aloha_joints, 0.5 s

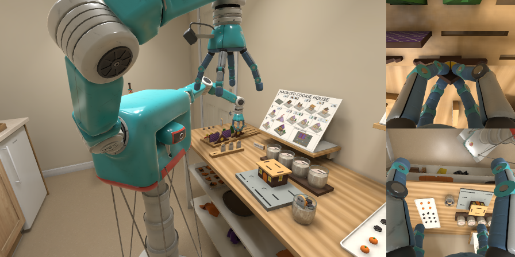R joints 131 62 -82 88 -48 110 151, 372 -194 531, 0 0 -100, 0 100 0, 126, tips 0 -73 123, 72 0 123, 0 72 123, -72 0 123. L joints 8 100 -44 67 -64 61 65, 263 751 77, 0 0 -100, -11 99 0, 10, tips 0 12 123, 12 0 123, 0 -12 123, -11 0 123. Torso joints 468. Base. Camera 469 -663 598, -35 88 -33, 93 35 -5
[0.141, 1.738, -0.772, 1.173, -1.113, 1.057, 1.132, 0.08, 0.000, 0.012, 0.123, 0.012, 0.000, 0.123, 0.000, -0.012, 0.123, -0.011, 0.000, 0.123, 2.284, 1.075, -1.425, 1.533, -0.834, 1.924, 2.635, 1.00, 0.000, -0.073, 0.123, 0.072, 0.000, 0.123, 0.000, 0.072, 0.123, -0.072, 0.000, 0.123, 0.468, 0.000, 0.000, 0.000]

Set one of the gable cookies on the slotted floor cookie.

[0.136, 1.907, -0.735, 1.275, -1.019, 1.127, 1.112, 0.00, 0.000, 0.008, 0.121, 0.006, 0.000, 0.120, 0.000, -0.006, 0.120, -0.003, 0.000, 0.119, 2.284, 1.075, -1.425, 1.532, -0.834, 1.924, 2.634, 1.00, 0.000, -0.073, 0.123, 0.072, 0.000, 0.123, 0.000, 0.072, 0.123, -0.072, 0.000, 0.123, 0.468, 0.000, 0.000, 0.000]
